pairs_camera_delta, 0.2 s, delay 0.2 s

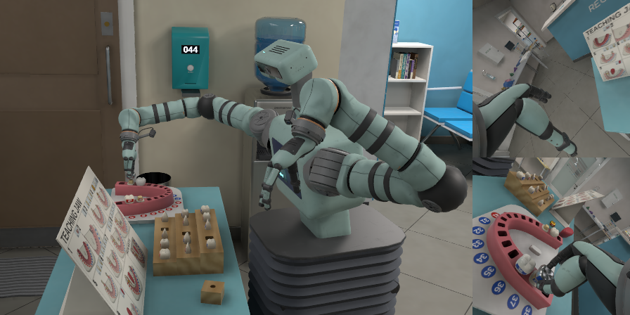R -374 58 1833, -3 95 32, -3 32 -95, 15, tips 13 18 104, 13 54 105, 6 38 52. L 85 72 981, -3 95 32, 68 -21 70, 81, tips 13 10 103, 18 -89 104, 3 -90 105. Base. Camera 736, 3 -95 -32

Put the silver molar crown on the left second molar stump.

R: position x=-1 y=+8 z=+3 rotation rx=-0.2 ry=+0.3 rz=+0.3 grip=-15 thumb thumb_x=+2 thumb_y=+21 thumb_z=-6 index index_x=+4 index_y=-19 index_z=-7 middle middle_x=+0 middle_y=+0 middle_z=+0 | L: position x=+0 y=+0 z=+0 rotation rx=+0.1 ry=+0.0 rz=+0.0 | base forward=+0 left=+0 turn_left=+0.0
